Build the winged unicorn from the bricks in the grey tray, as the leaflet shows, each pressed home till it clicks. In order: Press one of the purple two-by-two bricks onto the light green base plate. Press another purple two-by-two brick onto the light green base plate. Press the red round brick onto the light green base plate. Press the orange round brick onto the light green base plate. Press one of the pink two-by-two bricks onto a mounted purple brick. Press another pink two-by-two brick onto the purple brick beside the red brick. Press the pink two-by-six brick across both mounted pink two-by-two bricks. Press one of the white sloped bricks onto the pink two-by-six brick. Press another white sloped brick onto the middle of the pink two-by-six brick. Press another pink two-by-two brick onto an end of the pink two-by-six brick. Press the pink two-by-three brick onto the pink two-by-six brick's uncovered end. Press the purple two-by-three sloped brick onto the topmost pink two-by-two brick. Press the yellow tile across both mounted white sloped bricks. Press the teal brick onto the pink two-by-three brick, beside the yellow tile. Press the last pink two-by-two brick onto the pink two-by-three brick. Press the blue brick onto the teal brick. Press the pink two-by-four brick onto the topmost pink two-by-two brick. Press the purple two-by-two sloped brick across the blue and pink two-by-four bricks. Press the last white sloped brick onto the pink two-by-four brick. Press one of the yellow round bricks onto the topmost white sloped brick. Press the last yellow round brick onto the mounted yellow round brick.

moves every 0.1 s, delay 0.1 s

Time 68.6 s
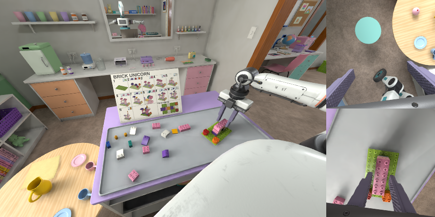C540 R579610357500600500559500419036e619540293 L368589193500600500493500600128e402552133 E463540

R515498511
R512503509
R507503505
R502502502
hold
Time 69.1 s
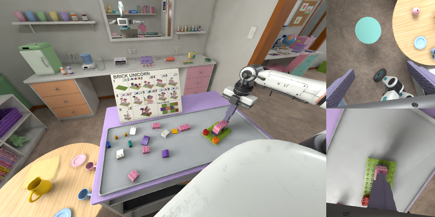C540 R584610360499600500559500419000e618540294 L368589193500600500493500600128e402552133 E463540

hold
R500503500
R500505500500501500500
R500506500
R500505500
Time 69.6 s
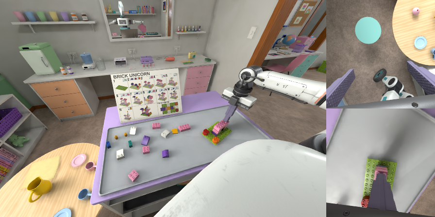C540 R584612360500600500558500418000e618539294 L368589193500600500493500600128e402552133 E463540

R501505500
R501507500
hold
hold
R502507499
R503509499
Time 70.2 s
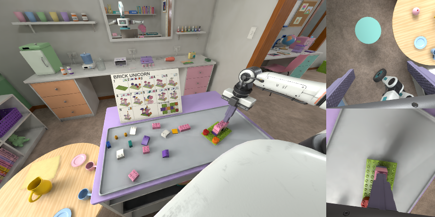C540 R584612361499600500558500418000e619539294 L368589193500600500493500600128e402552133 E463540

R503510499
hold
hold
R504511499
R504513499
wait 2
R505515498
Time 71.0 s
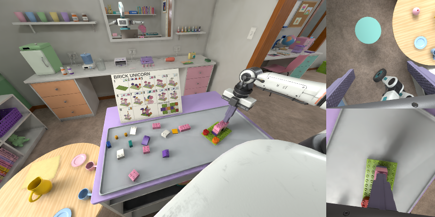C540 R584612361498600500558501418000e619539294 L368589193500600501493499600128e402552133 E463540

R506516498
hold
hold
R506518498
R506519498
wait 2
